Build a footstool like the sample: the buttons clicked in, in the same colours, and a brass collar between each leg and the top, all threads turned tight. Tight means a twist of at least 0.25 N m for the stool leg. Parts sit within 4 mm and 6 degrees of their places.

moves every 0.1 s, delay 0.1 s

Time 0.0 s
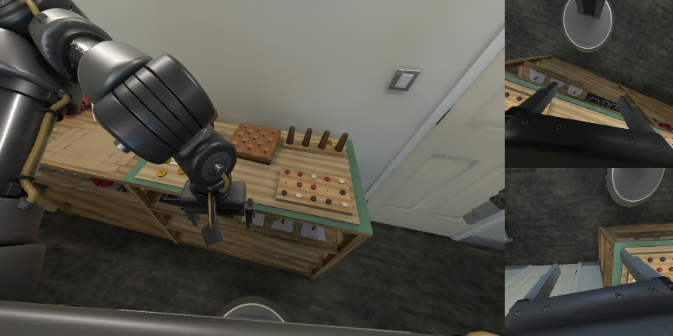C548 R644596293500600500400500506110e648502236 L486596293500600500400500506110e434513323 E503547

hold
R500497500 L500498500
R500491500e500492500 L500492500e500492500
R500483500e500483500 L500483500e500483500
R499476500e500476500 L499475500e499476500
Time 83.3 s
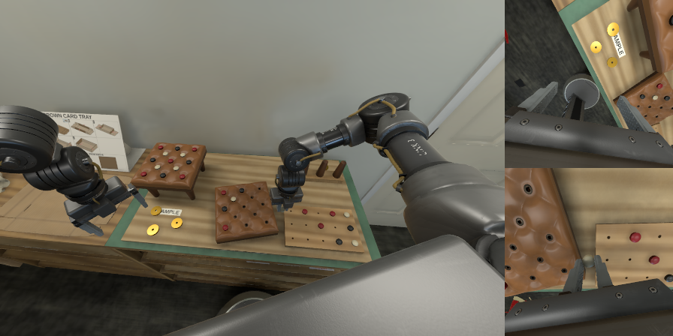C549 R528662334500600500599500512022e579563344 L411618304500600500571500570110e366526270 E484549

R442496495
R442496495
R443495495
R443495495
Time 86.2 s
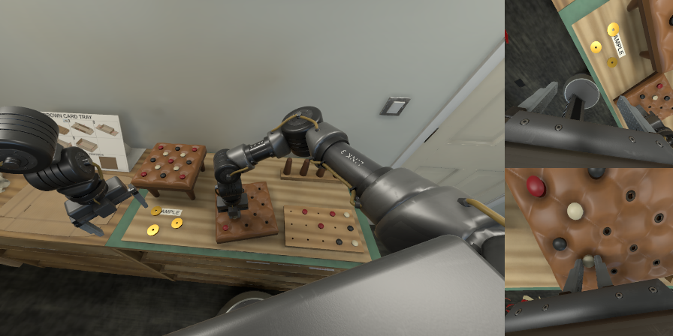C549 R485670330500600500599500512022e537570340 L411619304500600500571500570110e366526270 E484549

R499506500
R500507500
R499508500
R499511500
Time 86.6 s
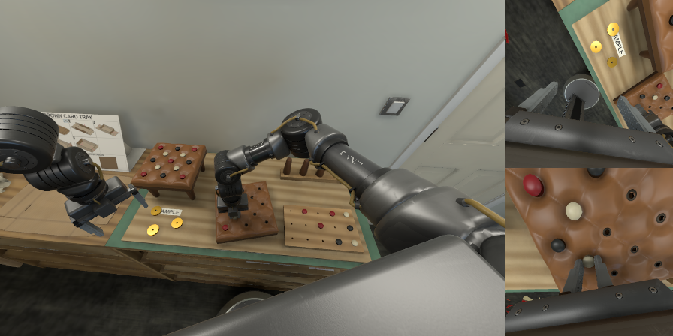C549 R485671331500600500599500512022e536571340 L411619304500600500571500570110e366526271 E484549

R499513500
R499500500
hold
hold
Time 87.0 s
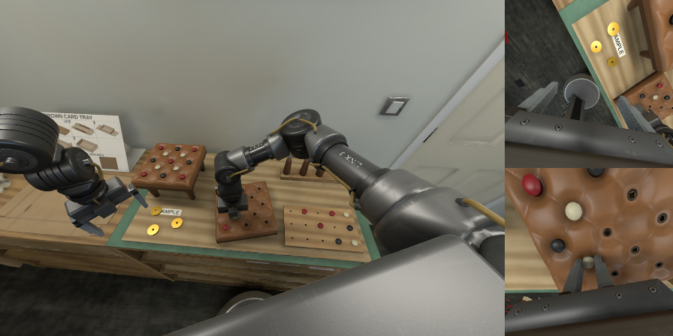C549 R485671330500600500599500513022e537571340 L411619304500600500571500570110e366526270 E484549

hold
hold
hold
R499499500500500500510
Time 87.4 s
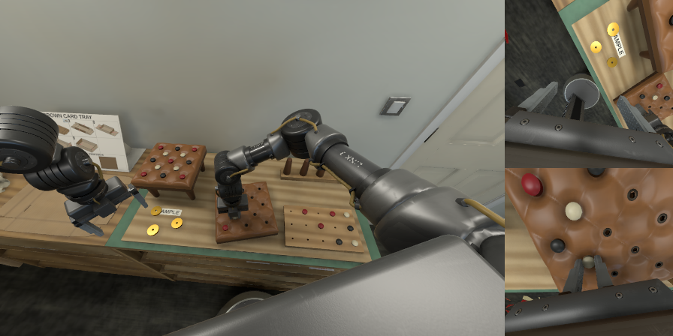C549 R485671330500600500599500512022e537571340 L411619304500600500571500570110e366526270 E484549

hold
hold
hold
hold
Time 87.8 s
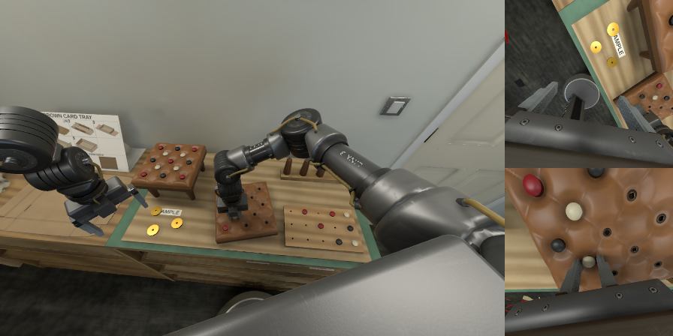C549 R485671330500600500599500512030e537571340 L411619304500600500571500570110e366526270 E484549

hold
R503494500
R509483501
R523480503
R541489504
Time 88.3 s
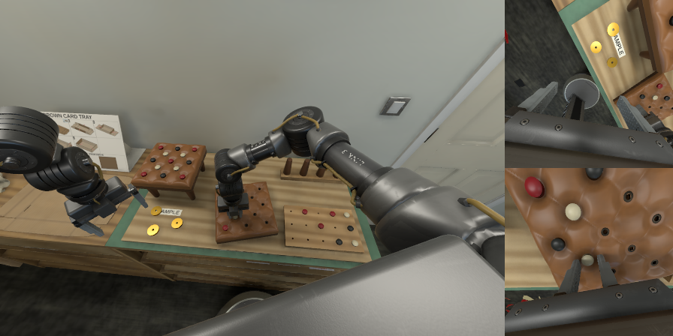C549 R487666330500600500599500512032e541567341 L412619304500600500571500570110e367526270 E484549

R555499506
R560503507
R561504508e555496504
R559503507
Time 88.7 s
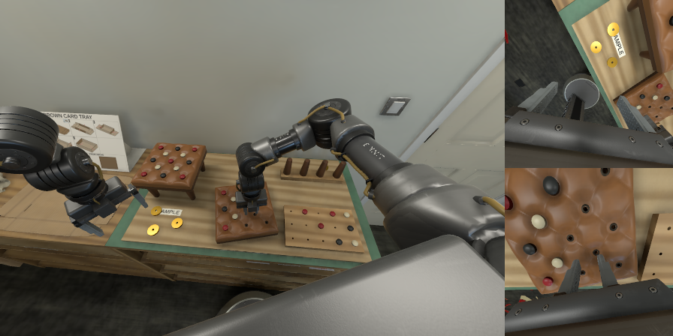C549 R508666333500600500599500512032e563566345 L411619304500600500571500570110e366526270 E484549

R557503506
R558503507
R559503507
R559503507
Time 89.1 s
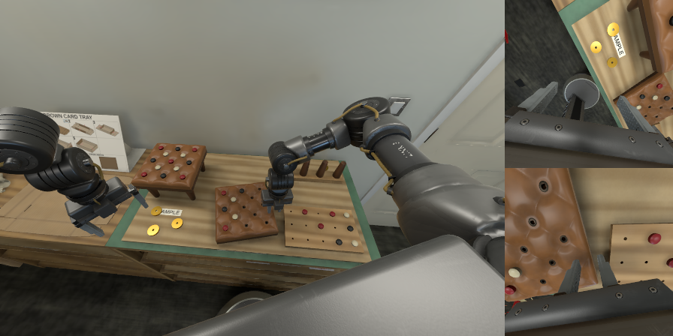C549 R532667336500600500599500512032e586565342 L412619304500600500571500570110e366527270 E484549

R557503507e551494485
R552503506
R542502505
R532501503
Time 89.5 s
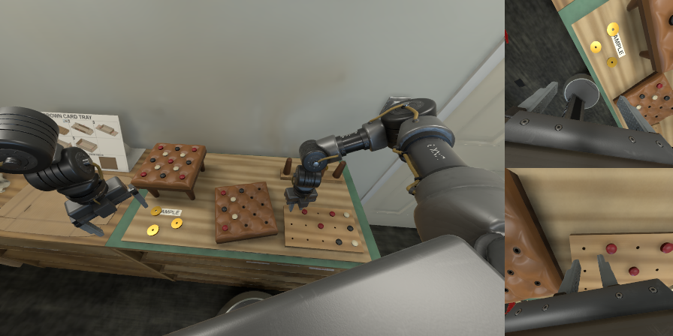C549 R553668338500600500599500512032e605563336 L411619304500600500571500570110e366526270 E484549

R522501503
R512501502
R504500501
hold
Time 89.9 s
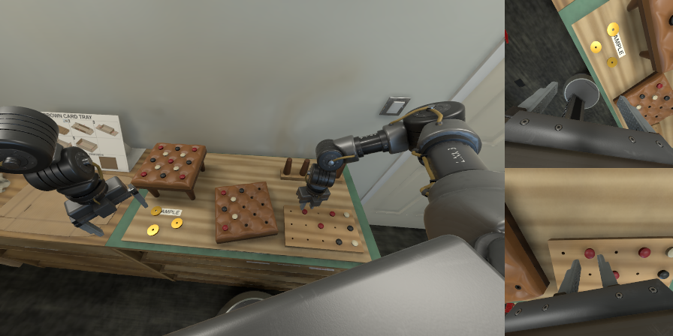C549 R561668339500600500599500512032e610562333 L411619304500600500571500570110e366526270 E484549

hold
hold
R500500500
R500501500
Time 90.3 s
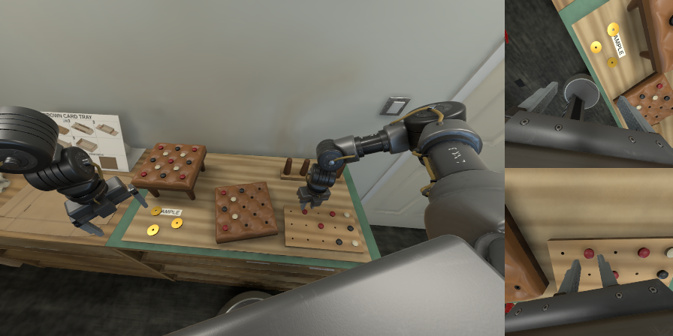C549 R561668339500600500599500512032e610562333 L411619304500600500571500570110e366526270 E484549

R500508500
R500514500
R501518500
R500516500
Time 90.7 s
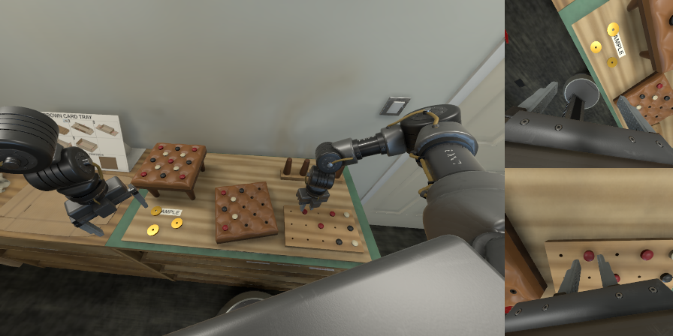C549 R561673339500600500599500512032e609566333 L411619304500600500571500570110e366526270 E484549

R500513499
R500509499
R500505500
hold
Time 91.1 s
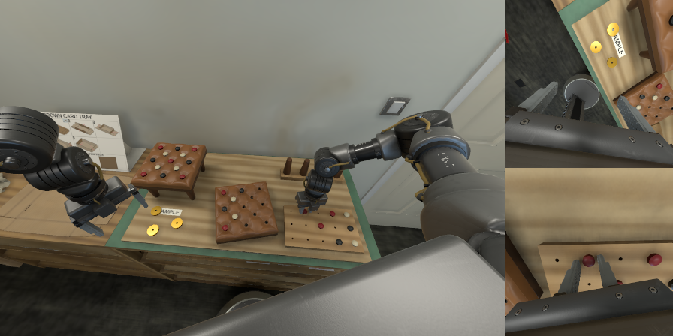C549 R561677339500600500599500512032e608568333 L411619304500600500571500570110e366526270 E484549

hold
R500500500500500500468
hold
hold
hold
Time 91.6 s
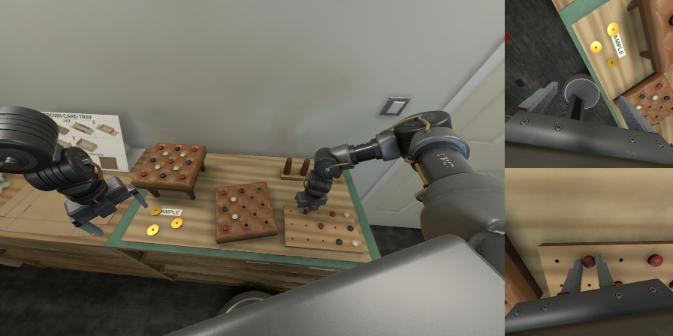C549 R561677339500600500599500512022e608568333 L411619304500600500571500570110e366526270 E484549

hold
hold
R499484500
R495469500e501478503
R479466501
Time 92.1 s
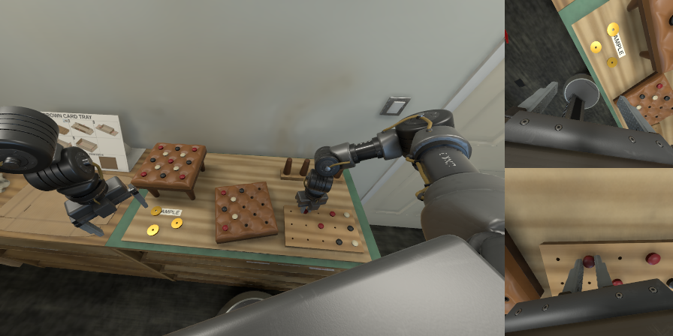C549 R560671339500600500599500512022e609565333 L411619304500600500571500570110e366526270 E484549

R461476500
R448485502
R443491503
R442494503
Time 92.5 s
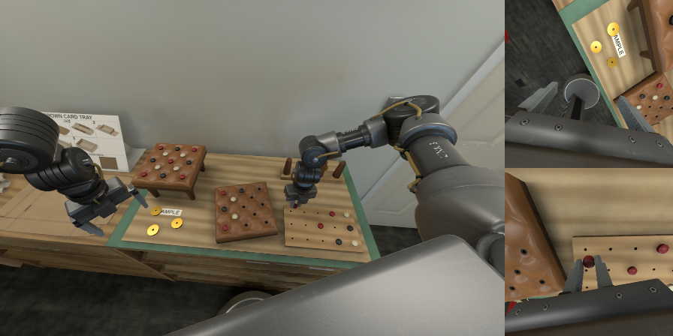C549 R543664340500600500599500512022e594562341 L411619304500600500571500570110e366526270 E484549

R443495502e444498514
R444495502
R443494502
R443494502
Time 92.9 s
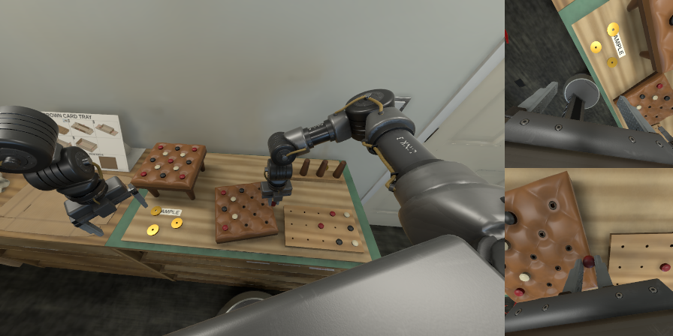C549 R519662341500600500599500512022e571561345 L411619304500600500571500570110e366526270 E484549

R443495502
R447496502
R455497502
R470504501
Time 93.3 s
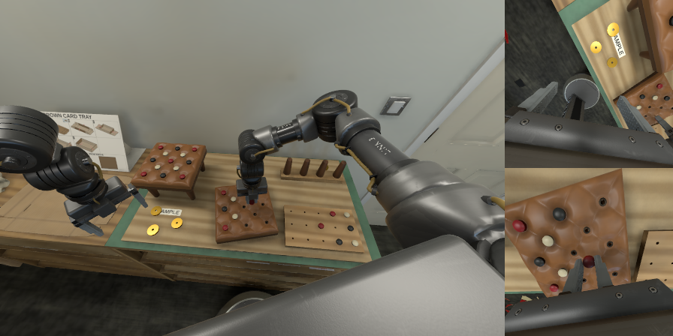C549 R499660342500600499599500512022e552562344 L412619304500600500571500570110e367526270 E484549

R483511501
R494511500
R499506501
hold
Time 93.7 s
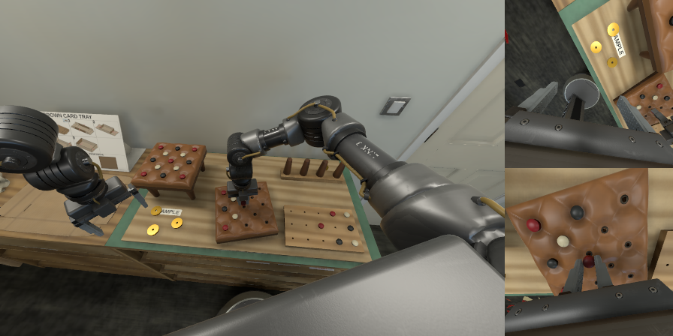C549 R494664342500600500599500512022e547565343 L411619304500600500571500570110e366526270 E484549

R500501500
hold
hold
hold
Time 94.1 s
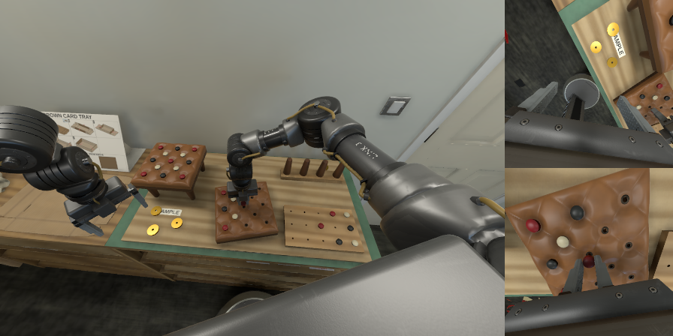C549 R494664342500600500599500512022e547565343 L411619304500600500571500570110e366526270 E484549

hold
R501501500
R500503500
R500505500
R500505500
R500505500
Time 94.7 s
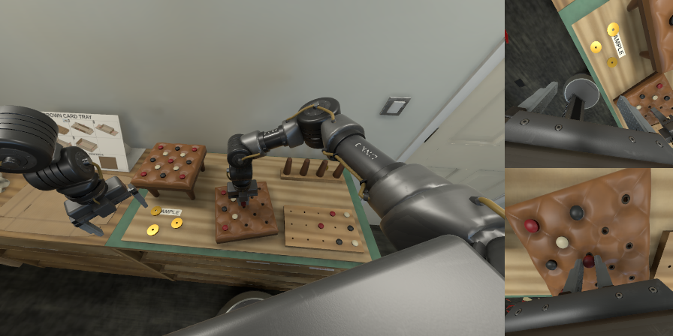C549 R494665342500600500599500512022e547566343 L411619304500600500571500570110e366526270 E484549

R500506500
R500506499
R500506499
R500505500
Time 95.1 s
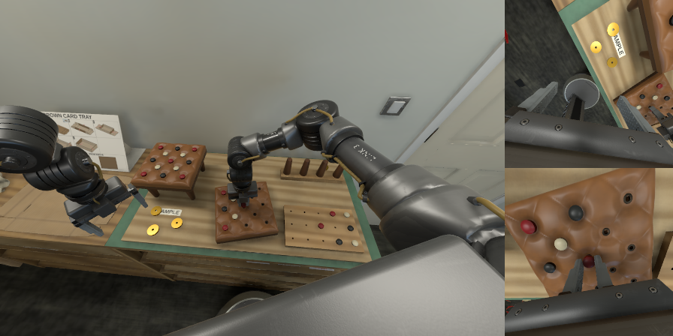C549 R494668342500600500599500512022e546568343 L411619304500600500571500570110e366526270 E484549

R500505500
R500505500
R500506500
R501506500
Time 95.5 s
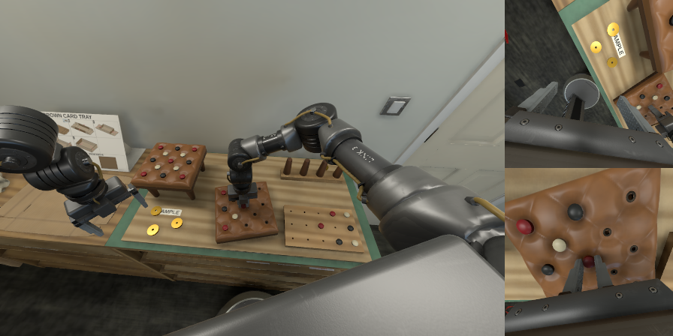C549 R494670342500600500599500512022e546569342 L411619304500600500571500570110e366526270 E484549

R500505500
R500506500
R500508500
R500511500
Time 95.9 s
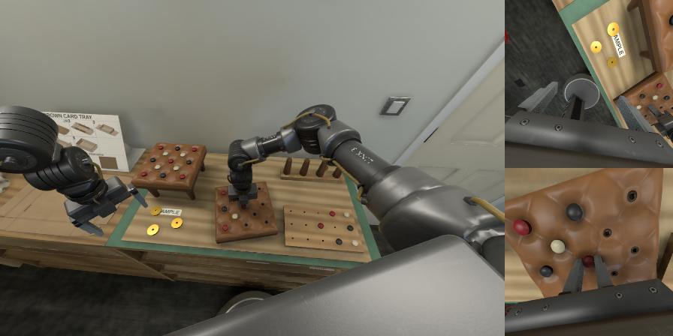C549 R494671343500600500599500512022e546570343 L411619304500600500571500570110e366526271 E484549

R500513500
R500501501
hold
hold
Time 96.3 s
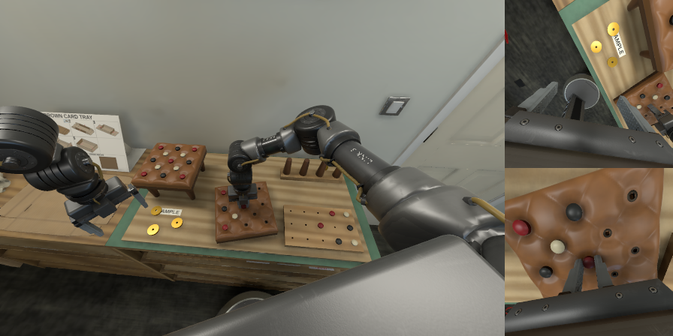C549 R494671343500600500599500512022e546570343 L411619304500600500571500570110e366526270 E484549

hold
hold
hold
R500499500501500500510
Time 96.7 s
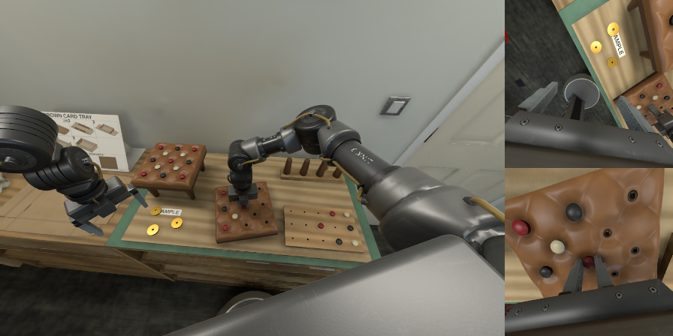C549 R494671343500600499599500512022e546570342 L411618304500600500571500570110e366526270 E484549

hold
hold
hold
hold
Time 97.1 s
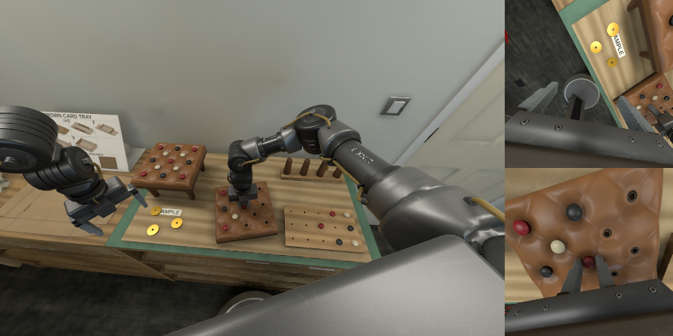C549 R494670343500600500599500512031e546570342 L411619304500600500571500570110e366526270 E484549

hold
R501499499
R507488499
R517479499
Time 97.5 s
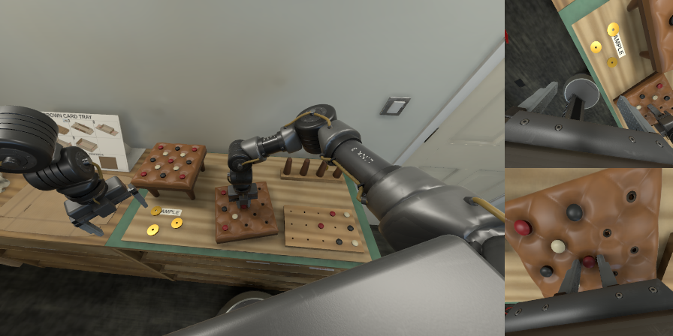C549 R494670342500600500599500512032e547569343 L411619304500600500571500570110e366526270 E484549

R534482498
R550495496
R560502496
R561503497
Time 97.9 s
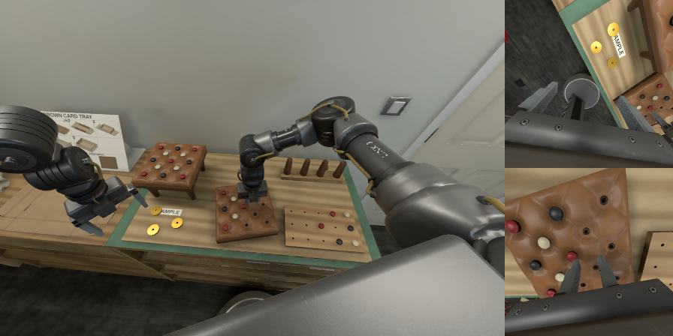C549 R509665341500600501599500512032e565565345 L412619304500600500571500570110e367526270 E484549

R559502497e555494497
R558502496
R558502496
R559502496
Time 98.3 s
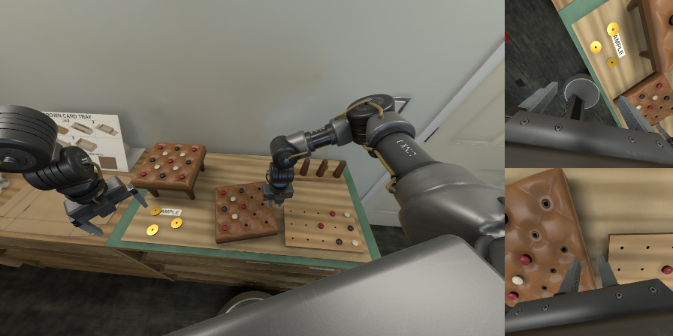C549 R532665340500600501599500512032e587563342 L411618304500600500571500570110e366526270 E484549

R560503496
R559502496
R558502496e551494476
R558502497e550492473
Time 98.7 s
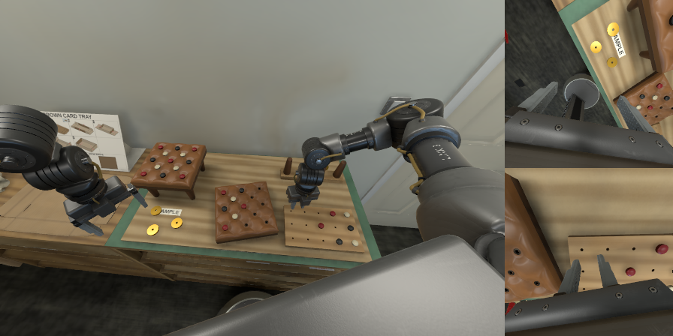C549 R559666338500600500599500512032e609562334 L411618304500600500571500570110e366526270 E484549

R558502496
R558502496
R559502496
R558502497
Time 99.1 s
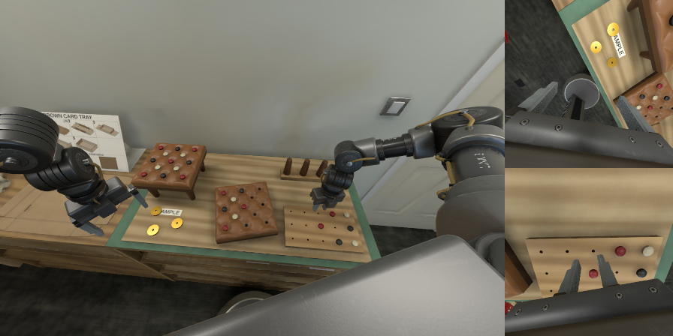C549 R580668337500600500599500512032e628561321 L411619304500600500571500570110e366526270 E484549

R554503497
R548502497e530500466
R538501497
R527500498
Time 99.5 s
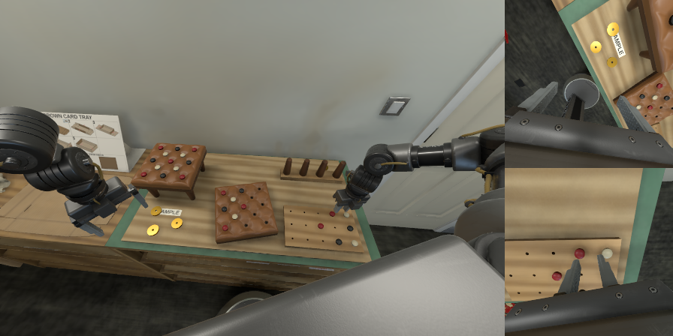C549 R600668336500600500599500512032e640560307 L411619304500600500571500570110e366526270 E484549

R515500500
R506500500
R502500500
hold
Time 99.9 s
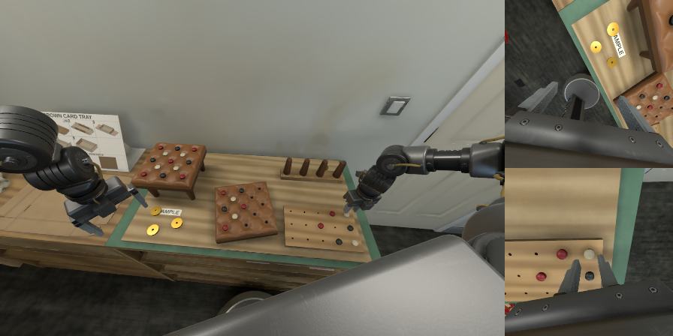C549 R606668335500600500599500512032e642560305 L411619304500600500571500570110e366526270 E484549

R500500500
hold
hold
R500505500
R500512500
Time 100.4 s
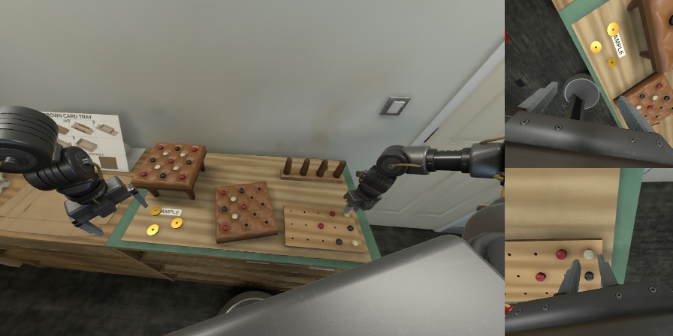C549 R606669336500600500599500512032e642560305 L411619304500600500571500570110e366526270 E484549

R500516499
R499517500
R499514500
R500511500
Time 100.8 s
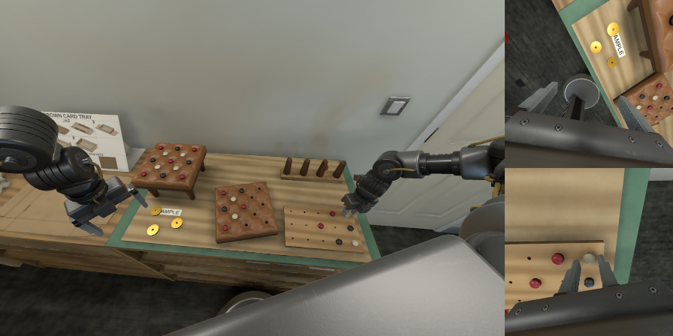C549 R606675335500600500599500512032e640563307 L411619304500600500571500570110e366526270 E484549

R500506499
hold
R500500500
R500500500500500500468
hold
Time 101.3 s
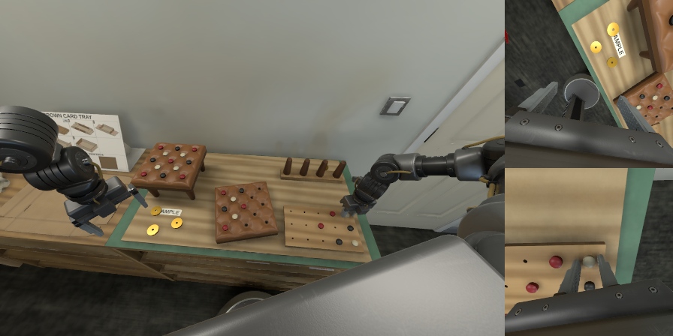C549 R606677335500600500599500512032e640564308 L411619304500600500571500570110e366526270 E484549

hold
hold
hold
hold
R497485500
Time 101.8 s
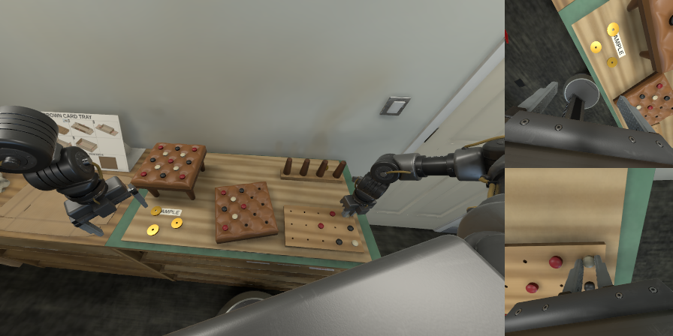C549 R606677335500600500599500512022e640564308 L411619304500600500571500570110e366526270 E484549

R491471501
R473472505
R456485508
R444493511e468500538
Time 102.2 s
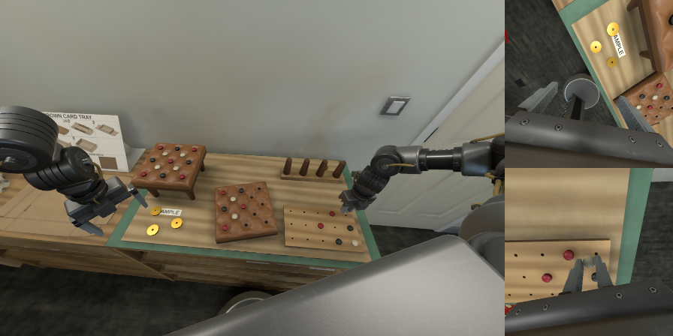C549 R596668337500600501599500512022e637561311 L411618304500600500571500570110e366526271 E484549

R442495512
R442494511
R443495509
R444494509
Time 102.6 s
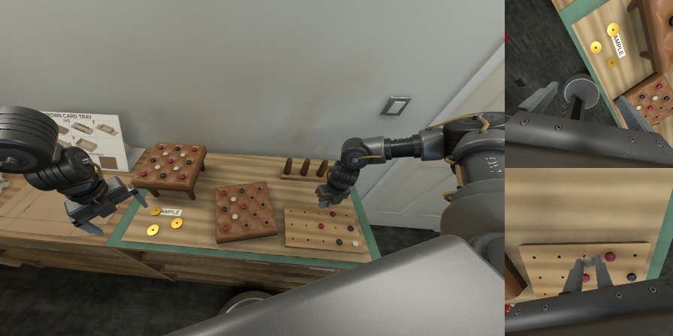C549 R574666341500600500599500512022e622562326 L411619304500600500571500570110e366526270 E484549

R444494509
R443494510e451500528
R443495510e447499526
R442495511
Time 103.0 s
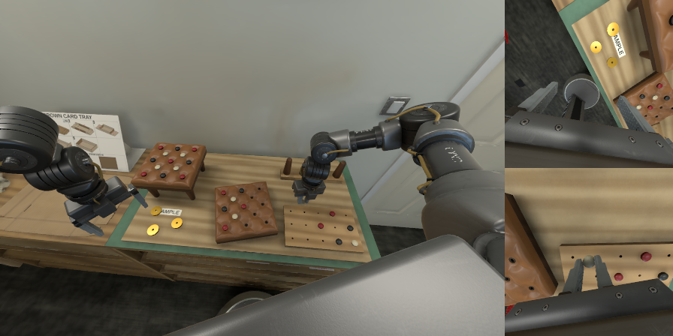C549 R551664345500600500599500512022e602563337 L411619304500600500571500570110e366526270 E484549

R443495510
R443494510
R443494510
R443494510
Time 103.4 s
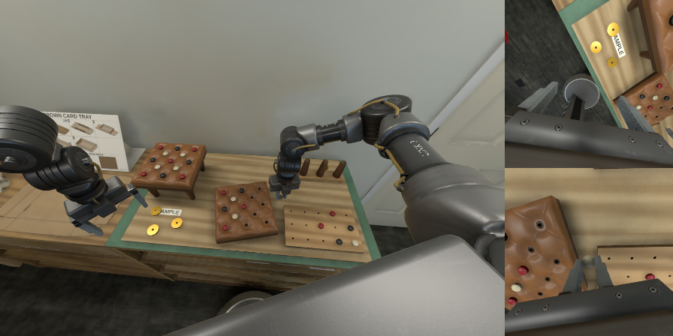C549 R528662350500600500599500512022e581563344 L411618304500600500571500570110e366526270 E484549

R444495510
R448496509e451497502
R455497508
R469504506
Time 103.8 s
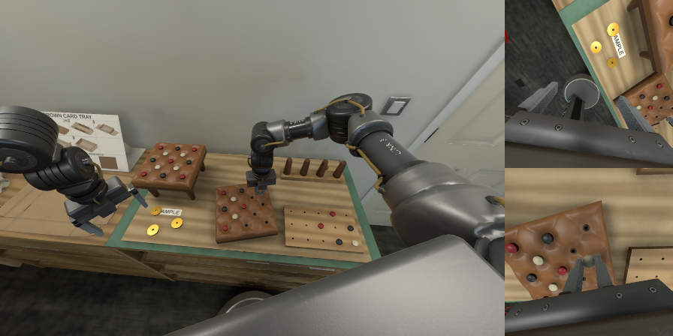C549 R507661353500600500599500512022e561563345 L412619304500600500571500570110e367526270 E484549

R483511503
R494512501
R499506501
hold
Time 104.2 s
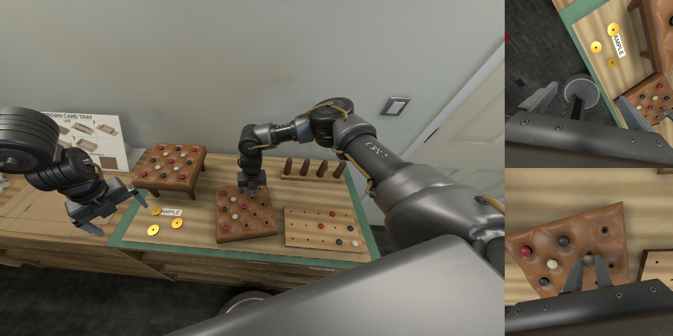C549 R503664354500600500599500512022e555566344 L411619304500600500571500570110e366526270 E484549

hold
R500500499
hold
R500501500
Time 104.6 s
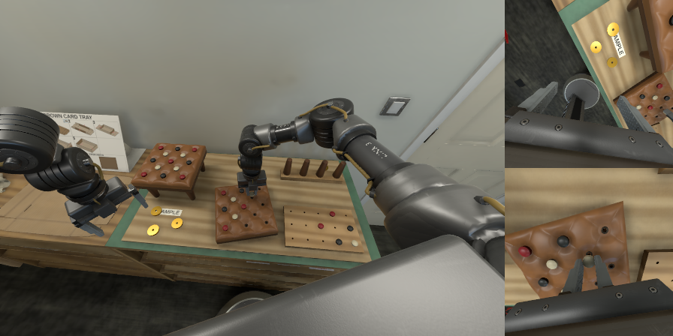C549 R503664354500600500599500512022e555566344 L411619304500600500571500570110e366526270 E484549

hold
hold
R500501500
R500503500
R500504500
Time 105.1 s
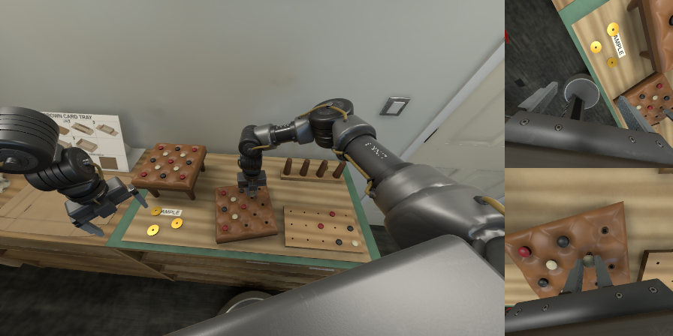C549 R503665354500600500599500512022e555567344 L411619304500600500571500570110e366526270 E484549

R501505500
R501505500
R501506500
R500505500
